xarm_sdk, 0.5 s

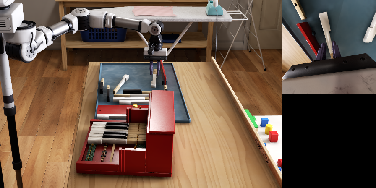R 825 206 50, -1 -1 -100, -100 10 1, 20. Base. Camera 654 -1842 843, 5 91 -40, 100 -5 1
arm.set_servo_cartesian([825.4, 206.5, 50.4, 179.7, -0.7, -95.6])
arm.set_gripper_position(154)
base.move(0.0, 0.0, 0.0)

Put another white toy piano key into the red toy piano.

arm.set_servo_cartesian([825.4, 206.6, 39.4, 180.3, -0.4, -95.7])
